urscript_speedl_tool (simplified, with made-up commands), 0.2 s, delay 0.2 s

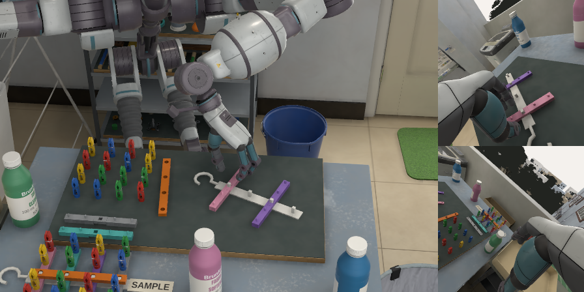R -566 877 1442, 0 100 0, 25 0 -97, 119, tips 21 -14 152, 30 130 154, 6 130 155. L 20 1172 1369, 1 100 -3, -86 2 50, 38, tips 21 -29 153, 30 -87 154, 6 -87 154. Camera 1240, -1 63 78, 100 1 0

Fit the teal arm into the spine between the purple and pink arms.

right: speedl(in_tool([-0.001, 0.000, 0.000, 0.00, 0.00, 0.00]), a=5)
right: rq_move(0)
right: set_thumb([0.000, 0.000, 0.000])
right: set_index([0.000, 0.000, 0.000])
right: set_middle([0.000, 0.000, 0.000])
left: speedl(in_tool([0.223, 0.100, -0.049, -0.08, -0.13, 0.76]), a=5)
left: rq_move(168)
left: set_thumb([0.000, 0.000, 0.000])
left: set_index([0.000, 0.000, 0.000])
left: set_middle([0.000, 0.000, 0.000])
